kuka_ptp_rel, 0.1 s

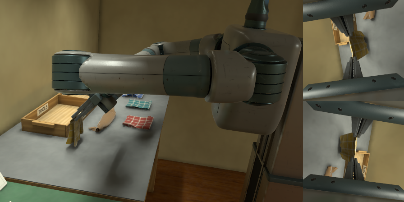R joints 71 48 -87 128 32 -76 -7, 632 -185 151, 66 11 -74, 74 0 67, 3. L joints 86 8 -105 110 39 -84 19, 631 -78 149, 67 -9 -74, -74 0 -67, 3. Torso joints 747. Base. Camera 253 895 604, 9 -94 -34, -99 -13 10

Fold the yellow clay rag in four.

R: PTP_REL {A1 -0.26, A2 -0.44, A3 -0.30, A4 -0.01, A5 -0.13, A6 -0.52, A7 0.18}
R: GRIP(0.0)
L: PTP_REL {A1 -0.23, A2 0.14, A3 -0.55, A4 0.47, A5 -0.50, A6 -0.02, A7 0.61}
L: GRIP(0.0)
